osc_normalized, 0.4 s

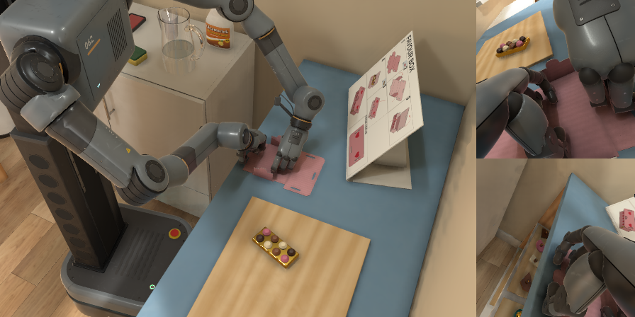R 430 167 -1, 1 2 -100, 31 95 2, 16, tips 17 24 107, 26 68 109, 6 44 75, -13 40 67. L 528 155 0, -20 0 -98, 2 100 0, 23, tips 18 -19 107, 26 -73 109, 6 -44 75, -13 -40 66. Base. Camera 658 -809 1136, -17 63 -76, 96 26 0

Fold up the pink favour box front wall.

[0.016, -0.004, 0.002, 0.000, 0.000, 0.000, 0.84, 0.000, 0.006, -0.003, -0.002, -0.027, 0.003, 0.000, 0.000, 0.000, 0.000, 0.000, 0.000, 0.000, 0.000, 0.000, 0.000, 0.000, 0.000, 0.53, 0.000, 0.000, 0.000, 0.000, 0.000, 0.000, 0.000, 0.000, 0.000, 0.000, 0.000, 0.000, 0.000, 0.000, 0.000]
